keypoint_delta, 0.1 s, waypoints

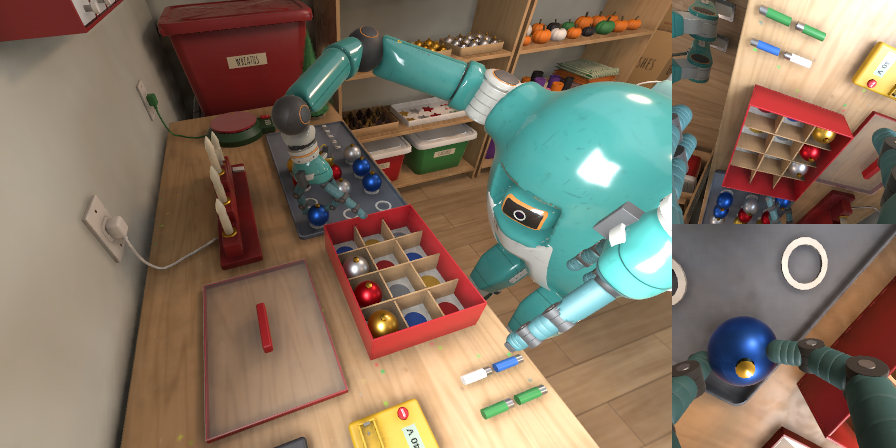R -39 479 546, 23 97 -7, 87 -24 -43, 93, tips 0 -61 146, 12 -3 136, -12 102 129. L 237 313 194, -16 97 21, -80 -1 -60, 126, tips 0 75 145, 12 -74 147, -12 -74 147. Base. Camera 534, -2 69 72, 100 4 0

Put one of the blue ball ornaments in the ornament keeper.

R501500501512496492487503503t500506501i500493496m500500500 L501500500 B500501500
